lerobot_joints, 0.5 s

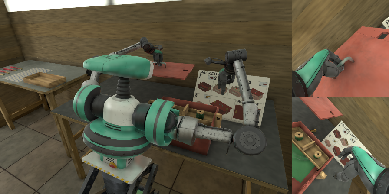R joints 146 94 -85 116 103 -97 11, 402 -379 1095, -1 -1 -100, 97 26 -1, 52, tips 15 13 124, 24 80 125, 6 81 125, -10 41 66, -21 39 59. L joints 131 33 -89 84 78 -74 46, 654 83 1100, 17 -3 -99, -98 14 -17, 0, tips 16 -46 123, 21 -54 125, 5 -48 122, -12 -47 120, -28 -53 109. Torso joints 147. Base. Camera -475 -456 1499, 76 45 -47, 48 -87 -6
{"right_j1.pos": 146.4, "right_j2.pos": 93.6, "right_j3.pos": -84.8, "right_j4.pos": 115.6, "right_j5.pos": 102.6, "right_j6.pos": -96.9, "right_j7.pos": 11.3, "right_grip.pos": 54, "right_thumb_x.pos": 15.1, "right_thumb_y.pos": 13.3, "right_thumb_z.pos": 124.3, "right_index_x.pos": 23.6, "right_index_y.pos": 80.0, "right_index_z.pos": 125.1, "right_middle_x.pos": 5.9, "right_middle_y.pos": 80.7, "right_middle_z.pos": 125.4, "right_ring_x.pos": -10.3, "right_ring_y.pos": 40.6, "right_ring_z.pos": 66.3, "right_little_x.pos": -21.1, "right_little_y.pos": 38.9, "right_little_z.pos": 59.2, "left_j1.pos": 131.0, "left_j2.pos": 32.7, "left_j3.pos": -88.9, "left_j4.pos": 83.7, "left_j5.pos": 77.7, "left_j6.pos": -73.9, "left_j7.pos": 46.3, "left_grip.pos": 0, "left_thumb_x.pos": 16.2, "left_thumb_y.pos": -45.8, "left_thumb_z.pos": 122.7, "left_index_x.pos": 21.5, "left_index_y.pos": -53.9, "left_index_z.pos": 125.1, "left_middle_x.pos": 5.3, "left_middle_y.pos": -48.2, "left_middle_z.pos": 122.1, "left_ring_x.pos": -11.9, "left_ring_y.pos": -46.8, "left_ring_z.pos": 120.4, "left_little_x.pos": -28.2, "left_little_y.pos": -52.6, "left_little_z.pos": 109.1, "t1.pos": 147.0, "forward.pos": 0.0, "left.pos": 0.0, "turn_left.pos": 0.0}

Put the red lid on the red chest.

{"right_j1.pos": 146.5, "right_j2.pos": 93.8, "right_j3.pos": -84.8, "right_j4.pos": 115.7, "right_j5.pos": 102.6, "right_j6.pos": -96.9, "right_j7.pos": 11.3, "right_grip.pos": 55, "right_thumb_x.pos": 14.8, "right_thumb_y.pos": 13.0, "right_thumb_z.pos": 124.3, "right_index_x.pos": 23.6, "right_index_y.pos": 79.7, "right_index_z.pos": 125.1, "right_middle_x.pos": 5.8, "right_middle_y.pos": 80.8, "right_middle_z.pos": 125.3, "right_ring_x.pos": -10.3, "right_ring_y.pos": 40.6, "right_ring_z.pos": 65.8, "right_little_x.pos": -21.5, "right_little_y.pos": 39.1, "right_little_z.pos": 59.0, "left_j1.pos": 138.4, "left_j2.pos": 30.0, "left_j3.pos": -85.2, "left_j4.pos": 95.0, "left_j5.pos": 82.7, "left_j6.pos": -83.3, "left_j7.pos": 57.7, "left_grip.pos": 0, "left_thumb_x.pos": 16.7, "left_thumb_y.pos": -79.9, "left_thumb_z.pos": 102.2, "left_index_x.pos": 18.9, "left_index_y.pos": -28.9, "left_index_z.pos": 112.1, "left_middle_x.pos": 4.8, "left_middle_y.pos": -43.3, "left_middle_z.pos": 118.7, "left_ring_x.pos": -11.8, "left_ring_y.pos": -45.2, "left_ring_z.pos": 119.8, "left_little_x.pos": -26.6, "left_little_y.pos": -49.4, "left_little_z.pos": 107.9, "t1.pos": 147.2, "forward.pos": 0.0, "left.pos": 0.0, "turn_left.pos": 0.0}
